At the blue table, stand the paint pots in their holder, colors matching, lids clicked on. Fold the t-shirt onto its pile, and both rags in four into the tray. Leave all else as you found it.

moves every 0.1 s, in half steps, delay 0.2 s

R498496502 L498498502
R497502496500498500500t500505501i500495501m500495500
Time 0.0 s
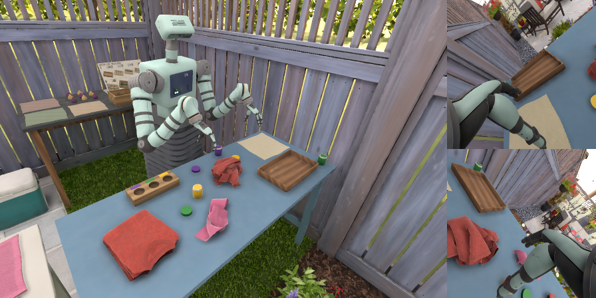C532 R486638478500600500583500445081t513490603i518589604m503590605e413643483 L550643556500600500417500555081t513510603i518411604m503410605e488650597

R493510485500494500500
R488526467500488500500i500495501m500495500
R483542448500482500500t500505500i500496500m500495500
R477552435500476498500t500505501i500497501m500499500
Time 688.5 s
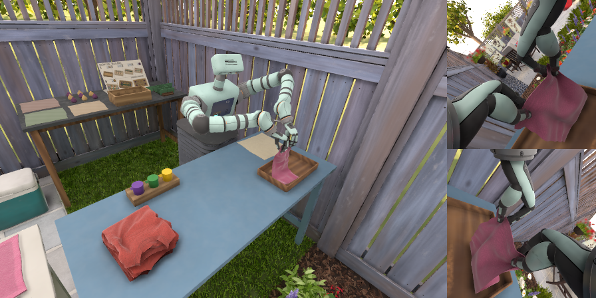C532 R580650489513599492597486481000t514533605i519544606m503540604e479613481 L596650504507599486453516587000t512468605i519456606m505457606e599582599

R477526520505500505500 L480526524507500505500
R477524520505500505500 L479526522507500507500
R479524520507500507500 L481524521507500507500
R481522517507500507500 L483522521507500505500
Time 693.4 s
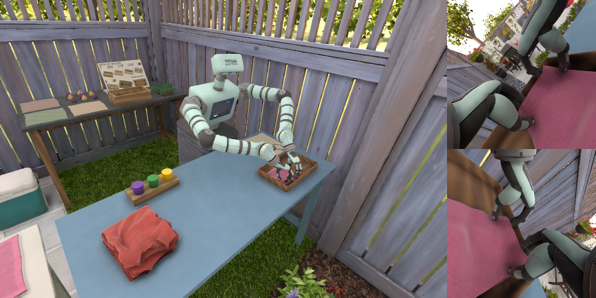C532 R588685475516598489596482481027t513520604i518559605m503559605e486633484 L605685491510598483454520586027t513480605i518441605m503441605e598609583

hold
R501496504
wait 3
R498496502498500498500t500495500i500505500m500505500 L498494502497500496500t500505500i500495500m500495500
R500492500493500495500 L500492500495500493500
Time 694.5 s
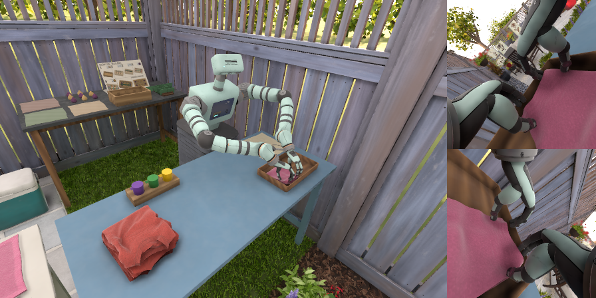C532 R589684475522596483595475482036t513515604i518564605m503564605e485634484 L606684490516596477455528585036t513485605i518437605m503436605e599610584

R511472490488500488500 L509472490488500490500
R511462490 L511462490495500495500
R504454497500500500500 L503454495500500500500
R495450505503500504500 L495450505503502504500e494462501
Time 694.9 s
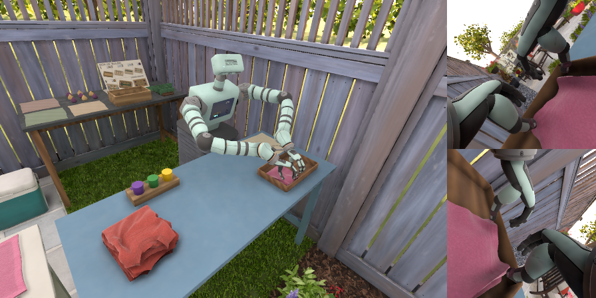C532 R592679472531592474592465485036t513515604i518564605m503564605e483637484 L608679487524591467458540582036t513485605i518436605m503436605e601613586

R488450510505500505500 L492450512505500505500
R484452513507500505500 L489452516507500505500
R479460518507500507500 L484462523507500507500
R473466519508500509500 L482466527507500507500
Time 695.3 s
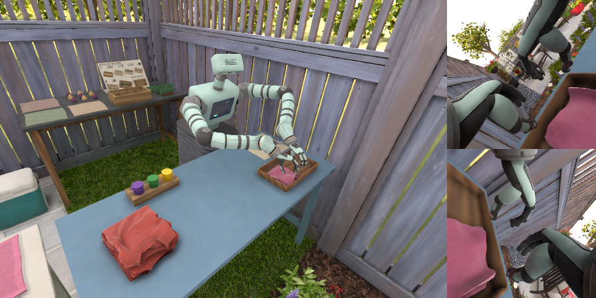C532 R591669473528593476593468484036t513515604i518564605m503564605e483630483 L608669488522593470458537583036t513485605i518436605m503436605e600604587

R469468521508500509500 L479468532507500507500
R466468524507500507500 L477468534509500507500
R465470522507500507500 L475470535509500507500e494462513
R465472522507500507500e493490495 L477472532507500507500e494464513
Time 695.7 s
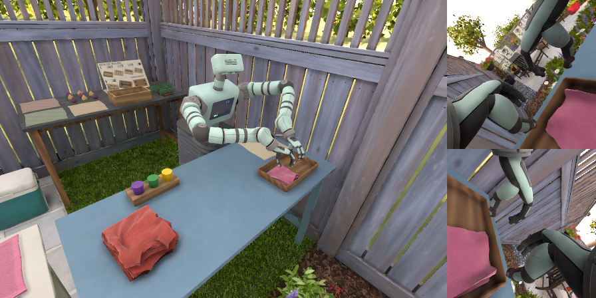C532 R585662477523596481595474483036t513515604i518564605m503564605e480624481 L603662494517595475456530585036t513485605i518436605m503436605e601596591

R467472522507500507500e483472495 L479472532508500509500
R471474519507500507500 L481474530507500507500
R476478516507500505500 L484480523507500505500
R484486513505500503500 L490488516
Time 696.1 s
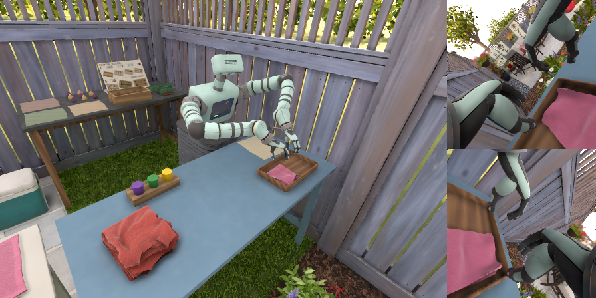C532 R578656481518597486596479481036t513515604i518564605m503564605e474619479 L599656501512597480455523586036t513485605i518436605m503436605e600588595

L495492509502500502500
R498496502500500502500
hold
hold
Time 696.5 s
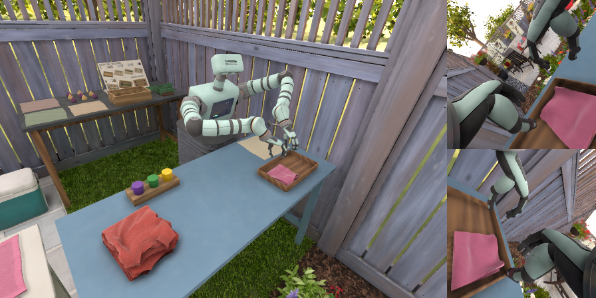C532 R575654483516598489596482481036t513515604i518564605m503564605e472615479 L597654504510598483454520587036t513485605i518436605m503436605e600585598

L498496502
B497494500
B492483500
B486470500
B481460500
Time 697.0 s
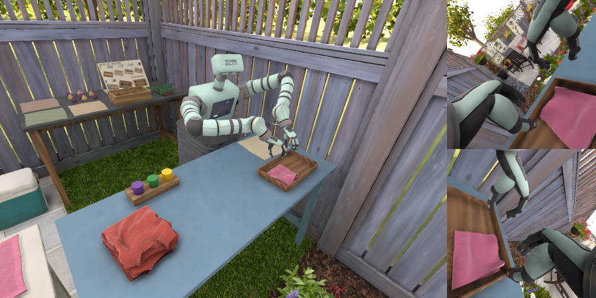C532 R575654483516598489597483481036t513515604i518564605m503564605e471615479 L597654504510598483454520587036t513485605i518436605m503436605e598584597

B477452500
B475447500
B474445500
B474446499
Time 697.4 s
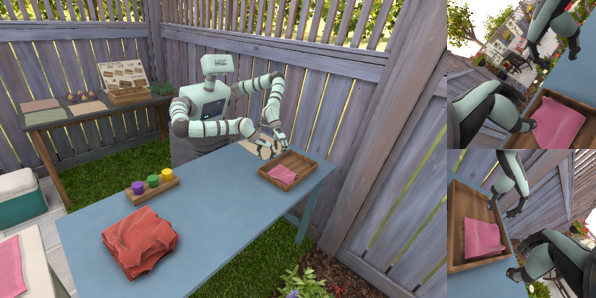C532 R557654477516598489596482481036t513515604i518564605m503564605e453615473 L578654498510598483454520587036t513485605i518436605m503436605e581584592

B476450499
B479456500
B483465500
B489476499
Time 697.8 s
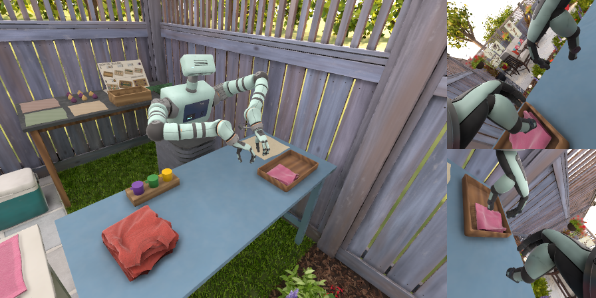C532 R531654469516598489596482481036t513515604i518564605m503564605e429615465 L553654490510598483454520587036t513485605i518436605m503436605e557584584

B495488500
hold
hold
hold
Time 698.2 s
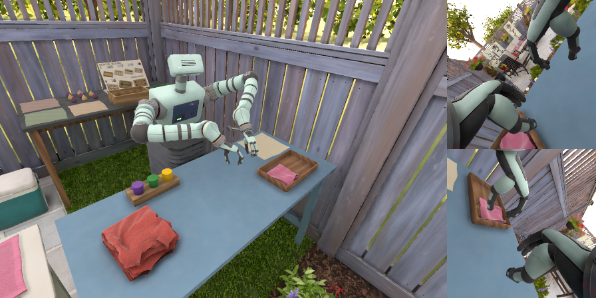C532 R519654465516598489596482481036t513515604i518564605m503564605e418615462 L541654486510598483454520587036t513485605i518436605m503436605e545585580

hold
hold
hold
hold
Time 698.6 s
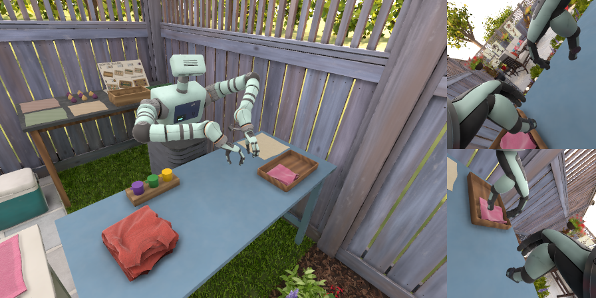C532 R521654466516598489597482481036t513515604i518564605m503564605e418615462 L543654486510598483454520587036t513485605i518436605m503436605e545584580

hold
hold
R496498515500498500500 L501498508500504500500
R495500531500496502500 L506500513502508500500
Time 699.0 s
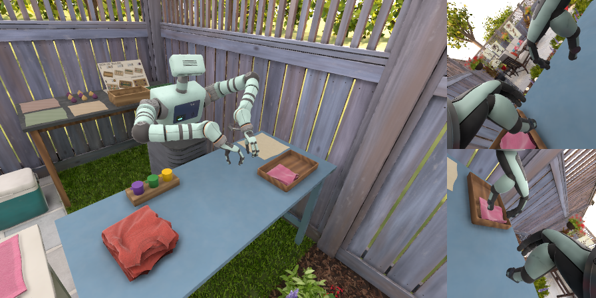C532 R520654466516598489596482481036t513515604i518564605m503564605e418615462 L542654486510598483454520587036t513485605i518436605m503436605e545584580

R495502554500490502500 L512504522502514502500
R494504574503486504500 L517508530502518502500
R494506586503486506500 L522510533504522501500
R493506590503486504500 L524510534506524501500
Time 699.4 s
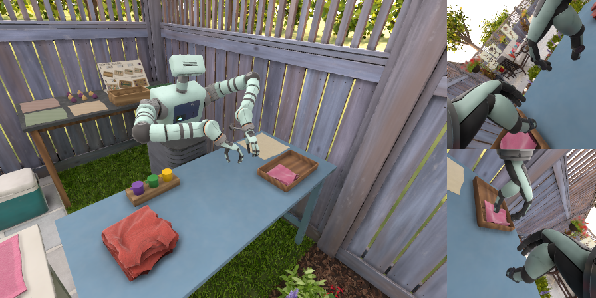C532 R520655472516598490597483484036t513515604i518564605m503564605e418615462 L544655488508598484460518590036t513485605i518436605m503436605e547585583

R491506591503484504500 L522512535506522501500
R491508591505484505500 L520512535504522501500
R491508589505486505500 L520510533504524501500
R491506591503484504500 L522510533504524501500
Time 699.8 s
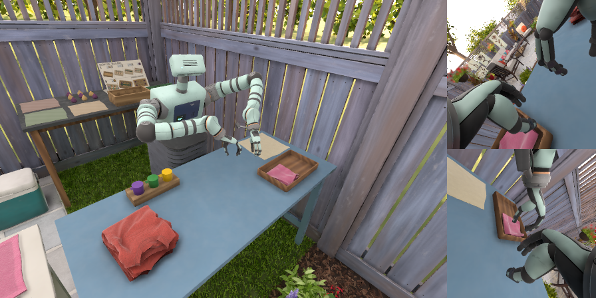C532 R518657491513599493599486495036t513515604i518564605m503564605e422615463 L549658495505599486475515596036t513485605i518436605m503436605e551587591

R491506591503484504500 L522512533504524501500
R493508590505484505500 L520514535506524501500
R497512588505484505500 L518514535506524501500
R501514587503484504500 L518516535504524501500
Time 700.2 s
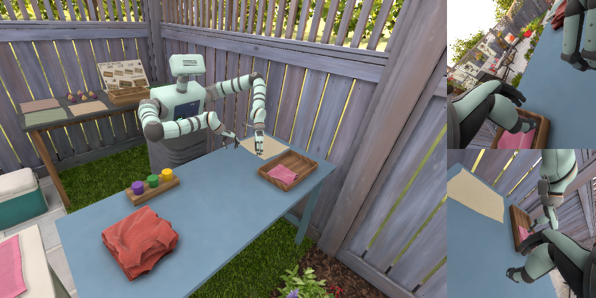C532 R517659511511599497599489506036t513515604i518564605m503564605e430616465 L554661502502599489492511599036t513485605i518436605m503436605e554589598

R507516588503484504500 L518518537504524499500
R510520585503486504500 L519520539504526499500
R516524582500486502500 L519522541504526499500
R522526581500486500500 L519524541504524499500
